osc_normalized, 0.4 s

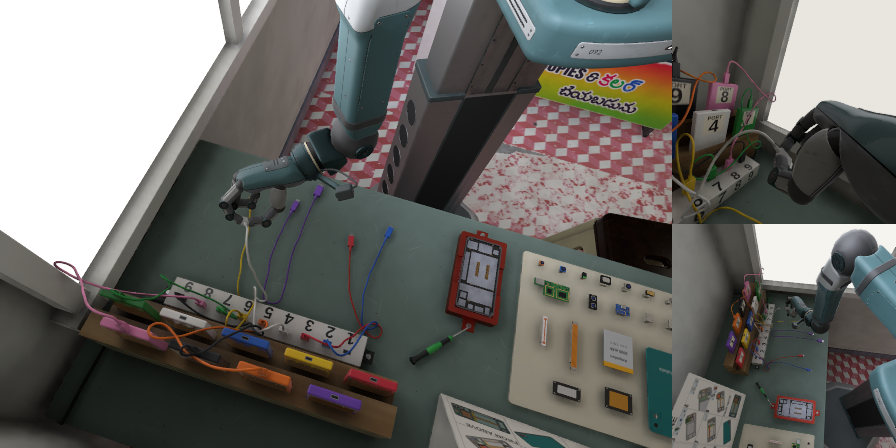R 228 -553 955, 43 -46 -78, -20 -89 42, 1, tips 18 34 106, 18 57 109, 7 45 63. Base. Camera 558 -503 1599, -43 15 -89, 18 98 7

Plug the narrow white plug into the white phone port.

[0.140, -0.175, 0.108, 0.032, -0.425, -0.129, 1.00, 0.000, 0.000, 0.000, 0.000, 0.000, 0.000, 0.000, 0.000, 0.000, 0.000, 0.000, 0.000]
